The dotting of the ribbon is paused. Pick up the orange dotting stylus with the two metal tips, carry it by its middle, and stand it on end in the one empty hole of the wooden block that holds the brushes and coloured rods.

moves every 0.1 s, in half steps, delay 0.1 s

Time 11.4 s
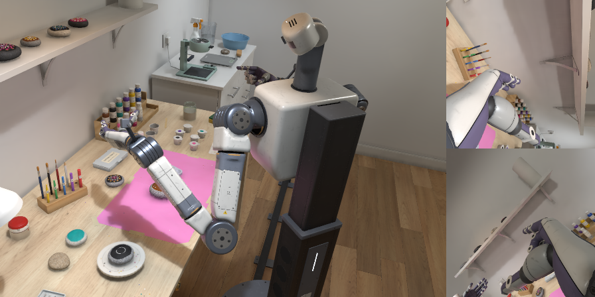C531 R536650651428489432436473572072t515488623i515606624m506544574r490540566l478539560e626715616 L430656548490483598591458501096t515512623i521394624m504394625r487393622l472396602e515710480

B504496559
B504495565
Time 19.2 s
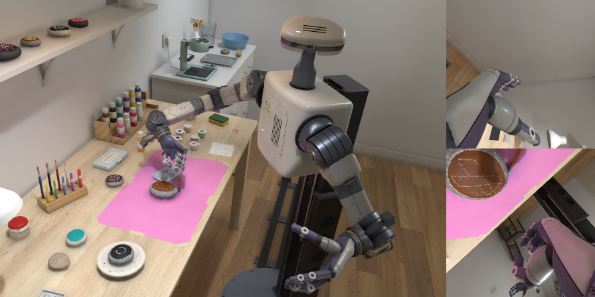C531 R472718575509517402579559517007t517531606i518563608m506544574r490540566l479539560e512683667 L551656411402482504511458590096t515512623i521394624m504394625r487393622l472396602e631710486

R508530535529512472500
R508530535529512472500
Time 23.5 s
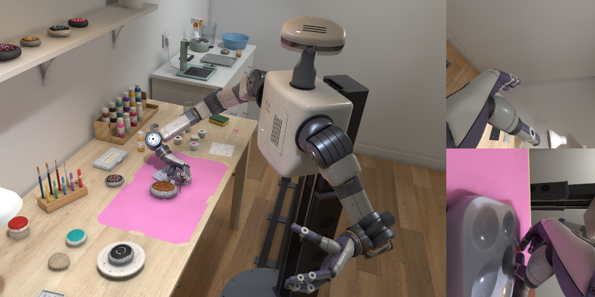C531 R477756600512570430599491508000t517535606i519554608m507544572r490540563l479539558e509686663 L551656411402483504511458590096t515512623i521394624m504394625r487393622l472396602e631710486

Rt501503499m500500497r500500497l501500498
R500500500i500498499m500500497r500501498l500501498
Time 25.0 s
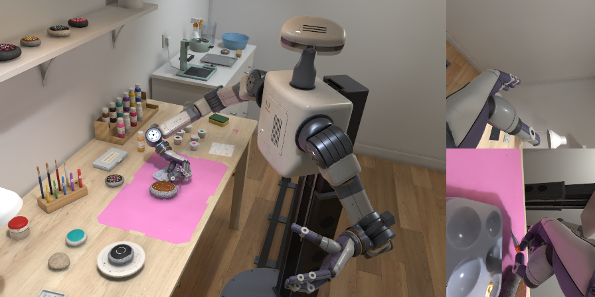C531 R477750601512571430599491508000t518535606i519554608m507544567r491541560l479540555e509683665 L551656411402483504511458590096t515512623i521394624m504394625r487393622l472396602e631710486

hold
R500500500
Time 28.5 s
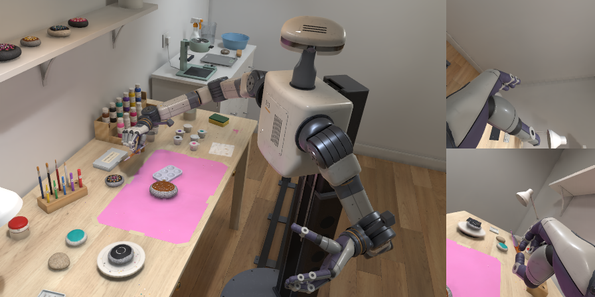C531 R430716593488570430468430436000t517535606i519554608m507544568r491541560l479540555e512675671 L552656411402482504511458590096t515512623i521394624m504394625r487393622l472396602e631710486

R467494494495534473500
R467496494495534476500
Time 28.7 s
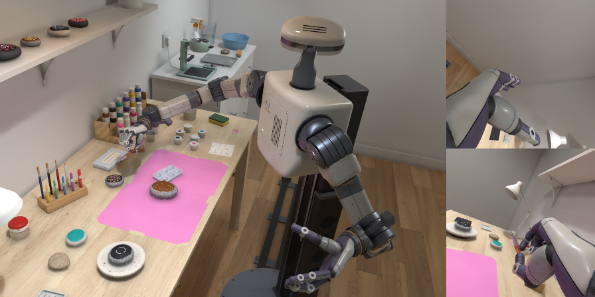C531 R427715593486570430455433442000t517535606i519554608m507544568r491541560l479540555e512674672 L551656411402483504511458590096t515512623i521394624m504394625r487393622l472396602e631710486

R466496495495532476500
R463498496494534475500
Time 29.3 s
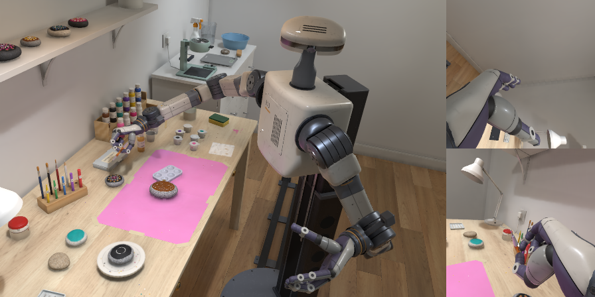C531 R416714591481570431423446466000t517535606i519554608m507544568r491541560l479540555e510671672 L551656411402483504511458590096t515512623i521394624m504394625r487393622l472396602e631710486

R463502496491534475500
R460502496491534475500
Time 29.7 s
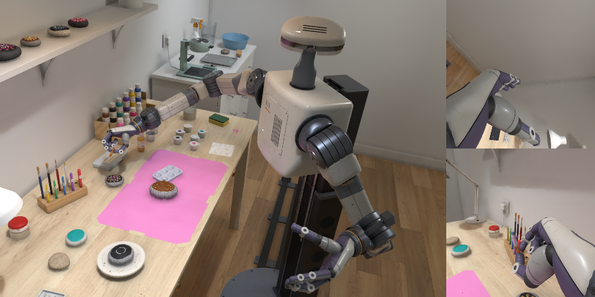C531 R409715591478569431410458487000t517535606i519554608m507544568r491541560l479540555e506669671 L551656411402482504511458590096t515512623i521394624m504394625r487393622l472396602e631710486

R460506498492534476500
R459508500492534476500
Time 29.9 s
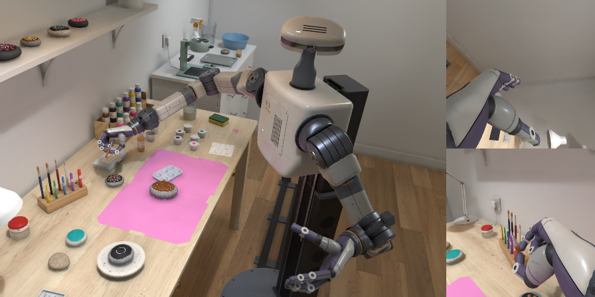C531 R405716590476568431406465498000t517535606i519554608m507544568r491541560l479540555e503666670 L551656411402482504511458590096t515512623i521394624m504394625r487393622l472396602e631710486

R456510500491532475500
R455514499489532473500
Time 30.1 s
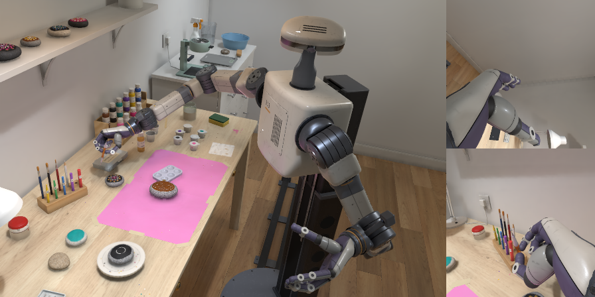C531 R401716590474568432404473510000t517535606i519554608m507544568r491541560l479540555e499664668 L552656411402482504511458590096t515512623i521394624m504394625r487393622l472396602e631710486

R452516502488532475500
R451520503489532476500
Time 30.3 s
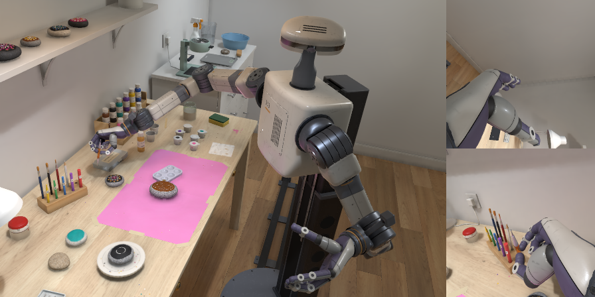C531 R397718590473568432404482521000t517535606i519554608m507544568r491541560l479540555e495662666 L551656411402482504511458590096t515512623i521394624m504394625r487393622l472396602e631710486

R448524509491528480500e462496464
R445528512494520486500
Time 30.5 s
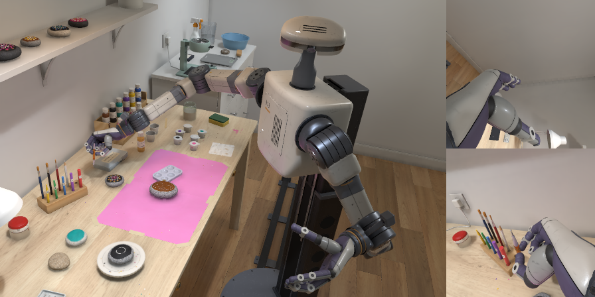C531 R392720591471568432406491531000t517535606i519554608m507544568r491541560l479540555e492661663 L551656411402482504511458590096t515512623i521394624m504394625r487393622l472396602e631710486

R448528514497512492500
R454528514
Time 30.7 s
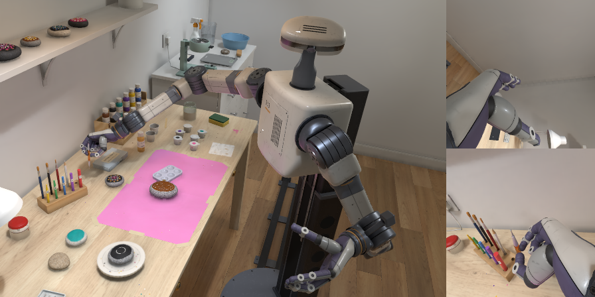C531 R386722592470567433407495537000t517535606i519554608m507544568r491541560l479540555e488661659 L552656411402482504511458590096t515512623i521394624m504394625r487393622l472396602e631710486

R469520512
R485510508
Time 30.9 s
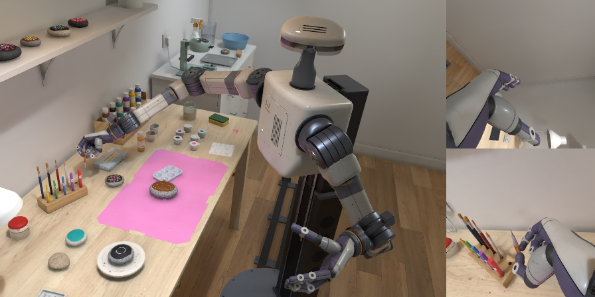C531 R382725593470568433408497538000t517535606i519554608m507544568r491541560l479540555e485662656 L551656411402483504511458590096t515512623i521394624m504394625r487393622l472396602e631710486

hold
hold
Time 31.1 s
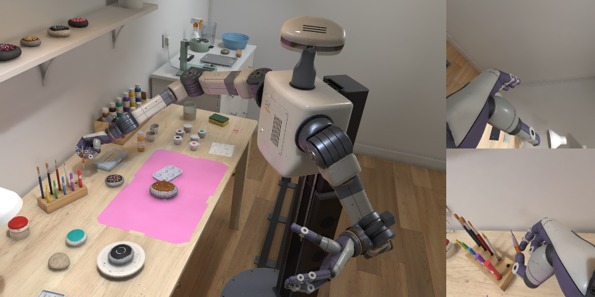C531 R381726594469568433408496538000t517535606i519554608m507544568r491541560l479540555e484662654 L551656411402483504511458590096t515512623i521394624m504394625r487393622l472396602e631710486

hold
R497500492
R491500483501500499500
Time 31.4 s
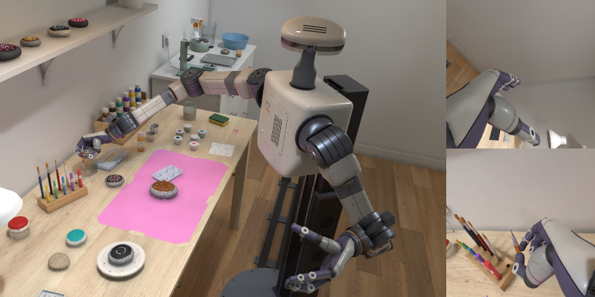C531 R381726594469568433408496538000t517535606i519554608m507544568r491541560l479540555e484662654 L552656411402482504511458590096t515512623i521394624m504394625r487393622l472396602e631710486

R488502472500500497500
R483502465500500497500
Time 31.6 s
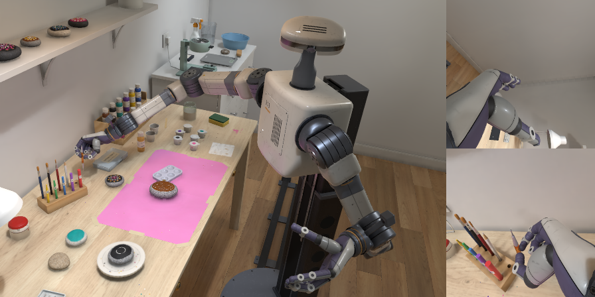C531 R380726593470568433408496538000t517535606i519554608m507544568r491541560l479540555e483662653 L551656411402483504511458590096t515512623i521394624m504394625r487393622l472396602e631710486

R482506464500500497500
R482506464
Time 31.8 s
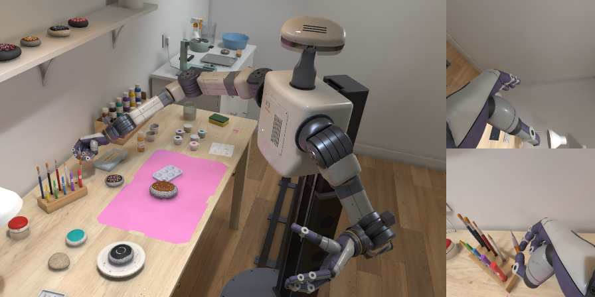C531 R379726590470568433408498538000t517535606i519554608m507544568r491541560l479540555e481662651 L551656411402483504511458590096t515512623i521394624m504394625r487393622l472396602e631710486

R486510471503500497500
R489512476
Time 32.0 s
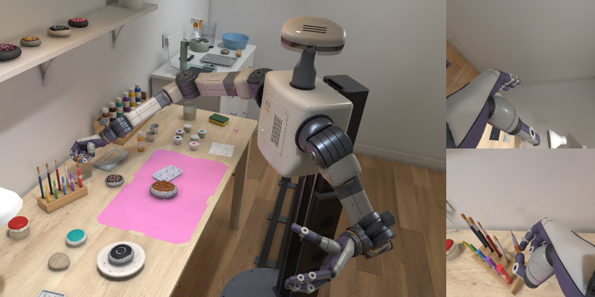C531 R377727586471568433408498538000t517535606i519554608m507544568r491541560l479540555e479662647 L551656411402483504511458590096t515512623i521394624m504394625r487393622l472396602e631710486

R492514482
R495518490
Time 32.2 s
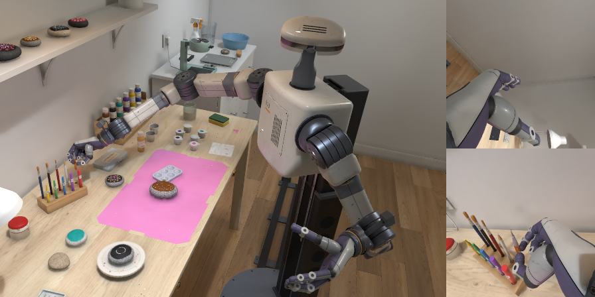C531 R376728584472569434408499538000t517535606i519554608m507544568r491541560l479540555e477662645 L551656411402483504511458590096t515512623i521394624m504394625r487393622l472396602e631710486

R498520496
R500520500
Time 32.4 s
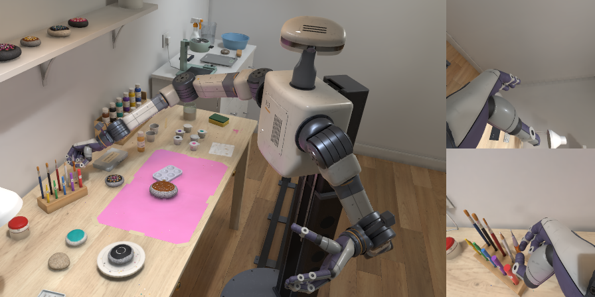C531 R376729582472569434408499538000t517535606i519554608m507544568r491541560l479540555e477664643 L551656411402483504511458590096t515512623i521394624m504394625r487393622l472396602e631710486

R500522500499500499500
R500522497
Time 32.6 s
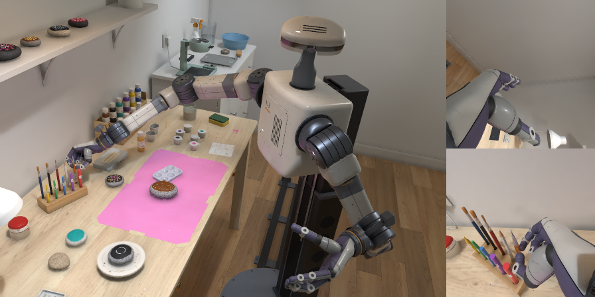C531 R376731583472569434408499538000t517535606i519554608m507544568r491541560l479540555e477665642 L551656411402483504511458590096t515512623i521394624m504394625r487393622l472396602e631710486

R500524500
R500526500
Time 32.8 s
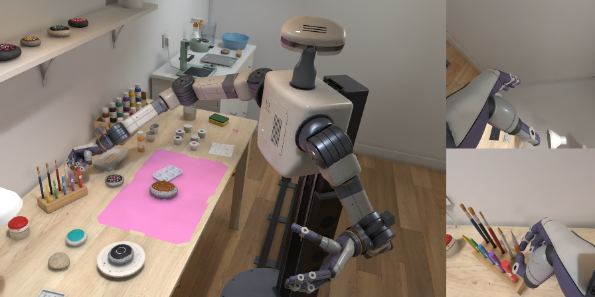C531 R376733582472569433408499538000t517535606i519554608m507544568r491541560l479540555e477666641 L552656411402482504511458590096t515512623i521394624m504394625r487393622l472396602e631710486

R500526503
R500522500
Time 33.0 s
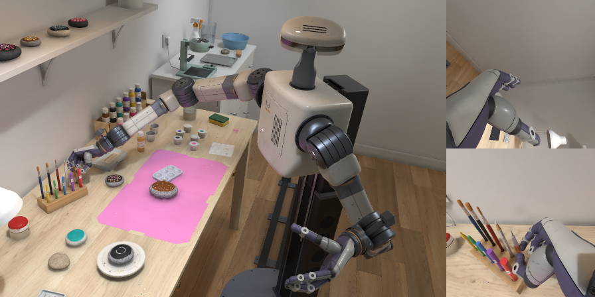C531 R376736582472569433408500538000t517535606i519554608m507544568r491541560l479540555e477668640 L551656411402483504511458590096t515512623i521394624m504394625r487393622l472396602e631710486

R500520500
R500516500
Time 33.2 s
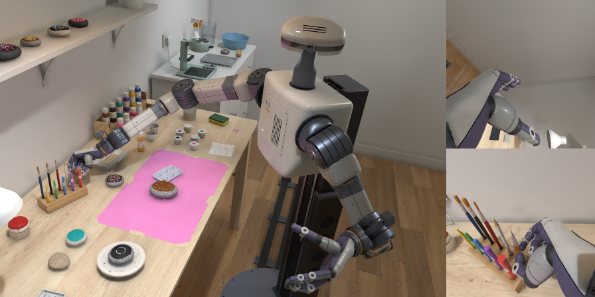C531 R376738582472569433408499538000t517535606i519554608m507544568r491541560l479540555e477669639 L551656411402483504511458590096t515512623i521394624m504394625r487393622l472396602e631710486

R500510500
hold
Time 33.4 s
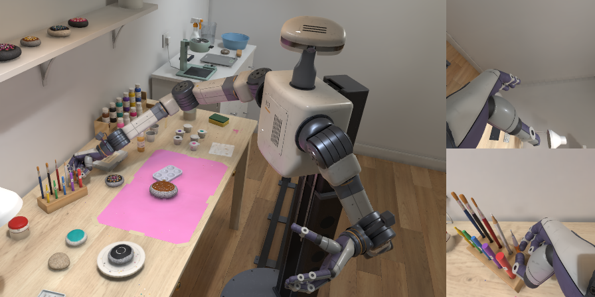C531 R376740582472569433408499538000t517535606i519554608m507544568r491541560l479540555e477671638 L551656411402483504511458590096t515512623i521394624m504394625r487393622l472396602e631710486

hold
hold
R500500500t499501499i500499499
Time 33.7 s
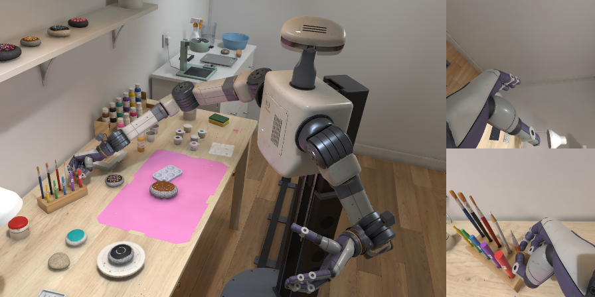C531 R376740582472569433408499538000t517535606i519554608m507544568r491541560l479540555e477671638 L551656411402483504511458590096t515512623i521394624m504394625r487393622l472396602e631710486

Rt501500500i500499500
R500500503t500498500i500502500
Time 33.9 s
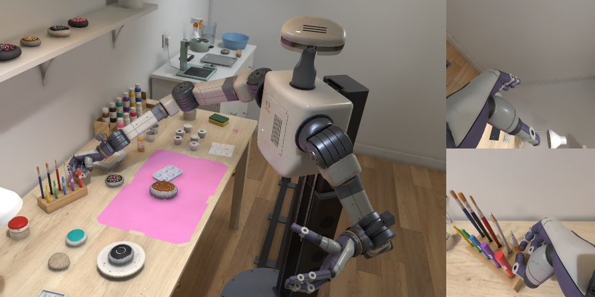C531 R376740582472569433408499538000t517535606i519554608m507544568r491541560l479540555e477671638 L551656411402483504511458590096t515512623i521394624m504394625r487393622l472396602e631710486

R502500504t500495501i499505500
R505498510t499490500i498513500m500500502r500500501l500500501
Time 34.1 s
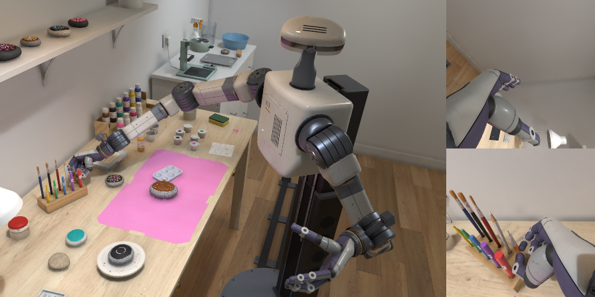C531 R376740582472569433408499538000t518535606i519554608m507544568r491541560l479540555e477671638 L551656411402483504511458590096t515512623i521394624m504394625r487393622l472396602e631710486

R508496515t499489500i498516500r500500502l500499502
R511488527t500491500m500500502r500499503l500499503
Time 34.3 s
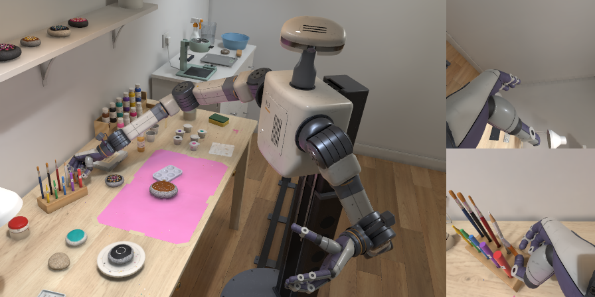C531 R376740583472569433408499538004t517532606i518558608m507544568r491541560l479540555e478671639 L551656411402483504511458590096t515512623i521394624m504394625r487393622l472396602e631710486

R515478533t500495500m500500504r500499503
R522464535l500500502
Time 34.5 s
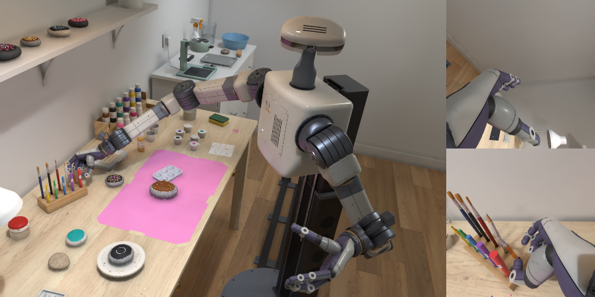C531 R377739585472569433408499538019t517523606i517571608m507544570r491540562l479539557e479670641 L551656411402483504511458590096t515512623i521394624m504394625r487393622l472396602e631710486

R528450532r499500502l500500502e520460557
R538434527e525450564
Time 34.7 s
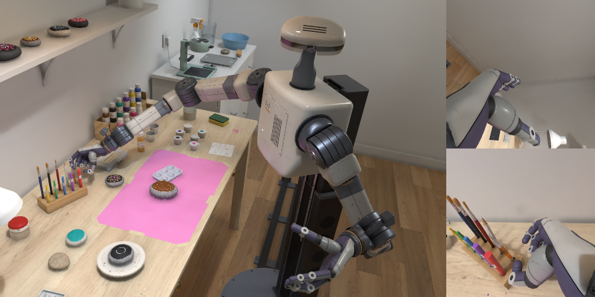C531 R379737589472569433408499538022t517521606i517572608m507543573r491540564l479539558e480668646 L551656411402483504511458590096t515512623i521394624m504394625r487393622l472396602e631710486

R545424523r500500502e530446567
R551420515e536448564
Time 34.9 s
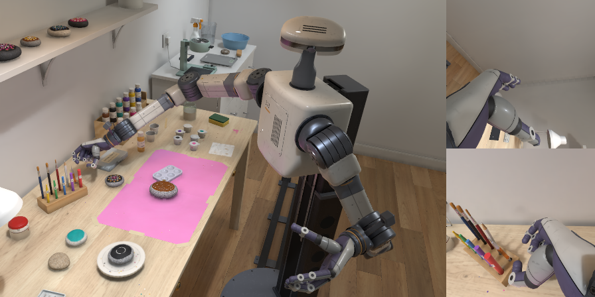C531 R382731591472569434408499538022t517521606i517572608m507544574r490540565l478539559e483664652 L551656411402482504511458590096t515512623i521394624m504394625r487393622l472396602e631710486

R554424507500498500500
R551432501
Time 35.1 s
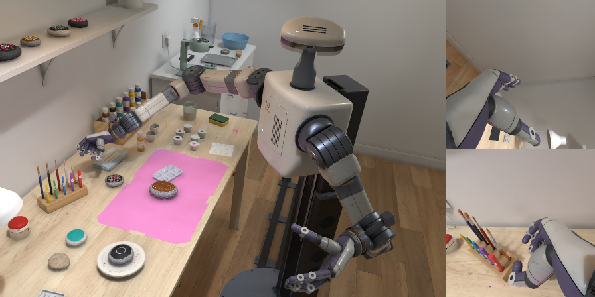C531 R387723593472569434408499539022t517521606i517572608m507544574r490540566l478539559e486659658 L551656411402483504511458590096t515512623i521394624m504394625r487393622l472396602e631710486

R545440499
R538452497
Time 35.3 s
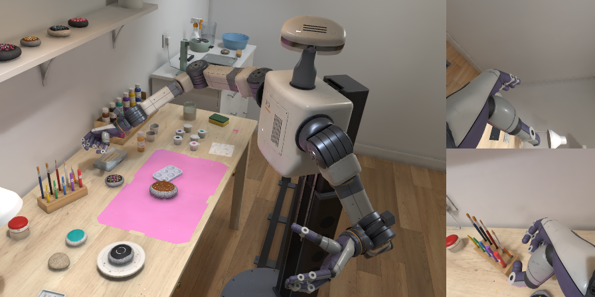C531 R392716593472569434408499538022t517521606i517572608m507544574r490540566l478539559e490655663 L552656411402483504511458590096t515512623i521394624m504394625r487393622l472396602e631710487

R531460496
R518476498
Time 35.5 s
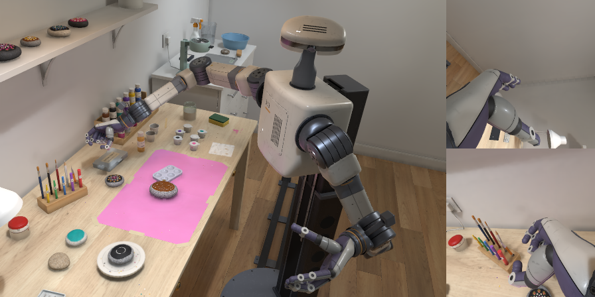C531 R396711593472569434408499538022t517521606i517572608m507544574r490540566l478539559e492652666 L552656411402482504511458590096t515512623i521394624m504394625r487393622l472396602e631710487

hold
hold
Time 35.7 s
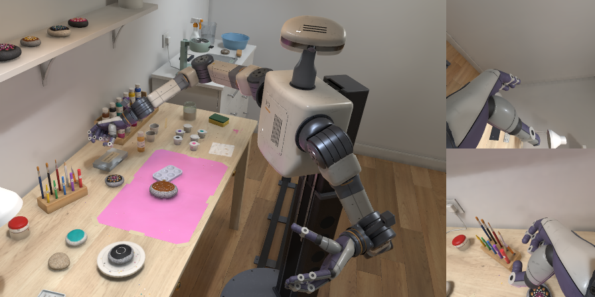C531 R398708593472569434408499538022t517521606i517572608m507544574r490540566l478539559e494651668 L552656411402482504511458590096t515512623i521394624m504394625r487393622l472396602e631710487

hold
hold
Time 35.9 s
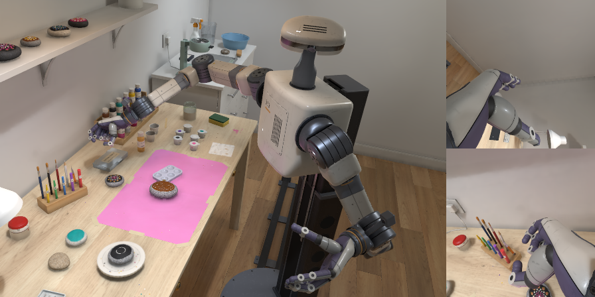C531 R398708593472569433407499538022t517521606i517572608m507544574r490540566l478539559e494651668 L552656411402482504511458590096t515512623i521394624m504394625r487393622l472396602e631710487

hold
hold
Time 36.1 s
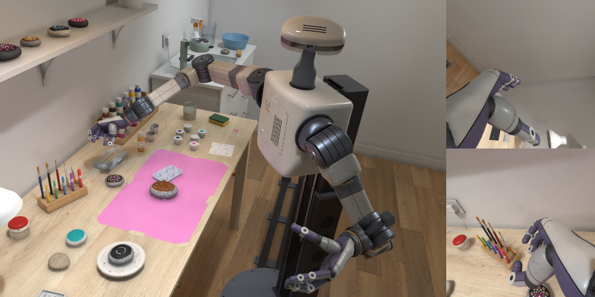C531 R398708593472569433407499538022t517521606i517572608m507544574r490540566l478539559e494651668 L551656411402483504511458590096t515512623i521394624m504394625r487393622l472396602e631710487

hold
hold
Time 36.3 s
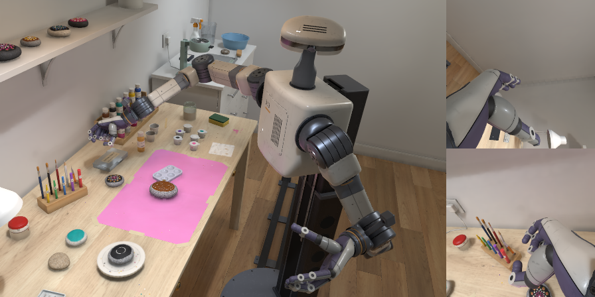C531 R398708593472569433407499538022t517521606i517572608m507544574r490540566l478539559e494651668 L552656411402482504511458590096t515512623i521394624m504394625r487393622l472396602e631710487

hold
hold
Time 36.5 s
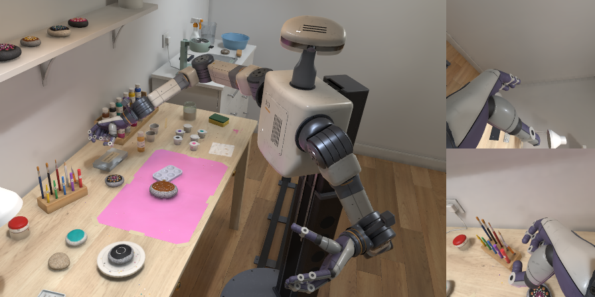C531 R398708593472569433407499538022t517521606i517572608m507544574r490540566l478539559e494651668 L551656411402483504511458590096t515512623i521394624m504394625r487393622l472396602e631710487

hold
hold
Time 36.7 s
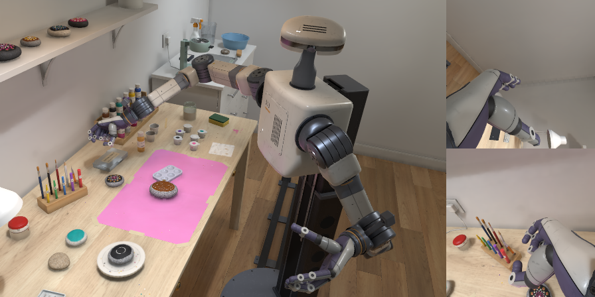C531 R398708593472569433407499538022t517521606i517572608m507544574r490540566l478539559e494651668 L551656411402483504511458590096t515512623i521394624m504394625r487393622l472396602e631710487

done
